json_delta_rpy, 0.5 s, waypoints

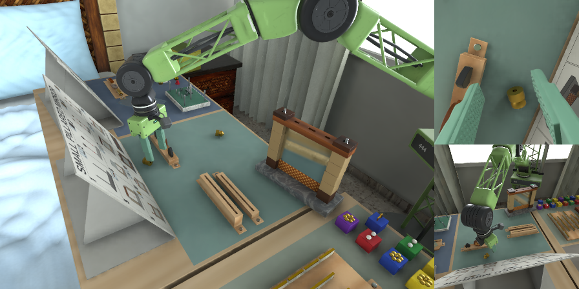R 1085 12 55, -13 7 -99, 48 87 0, 54. Base. Camera 957 686 585, -6 -80 -59, -100 4 4

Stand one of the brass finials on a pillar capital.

{"arm": {"position": {"x": 34.6, "y": -16.1, "z": -9.7}, "rotation": {"roll": -0.1, "pitch": 0.0, "yaw": 0.6}}, "base": {"forward": 0.0, "left": 0.1, "turn_left": 0.0}}
